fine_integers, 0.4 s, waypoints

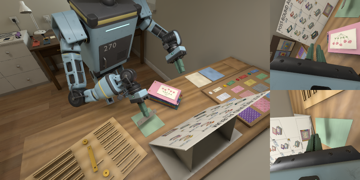R 550 -171 78, 69 -10 -72, -72 -5 -69, 3. L 531 126 183, 76 -37 -54, -62 -13 -78, 10. Base. Camera 803 -449 600, -55 47 -69, 67 74 -3
55045,-17074,7841,-18180,18003,-8407,293,53115,12649,18336,-17186,18077,-12742,1048,0,0,0

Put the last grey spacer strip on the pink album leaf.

48194,-7497,8746,-15546,14200,-9945,42,53109,12650,18336,-17192,18076,-12736,1048,5,-3,0
